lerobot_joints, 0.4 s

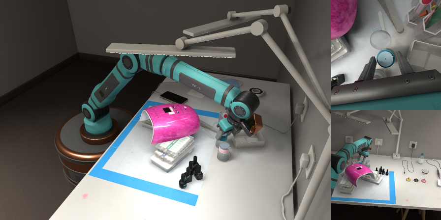R joints -28 38 62 8 102 21, 814 436 818, -40 -5 -92, -12 99 0, 50. Camera 1534 -151 1551, -76 33 -55, 41 91 -2
{"j1.pos": -28.0, "j2.pos": 37.9, "j3.pos": 62.2, "j4.pos": 8.4, "j5.pos": 101.6, "j6.pos": 21.3, "grip.pos": 46}

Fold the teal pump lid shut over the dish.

{"j1.pos": -29.9, "j2.pos": 28.8, "j3.pos": 69.6, "j4.pos": 3.9, "j5.pos": 91.0, "j6.pos": 22.9, "grip.pos": 31}
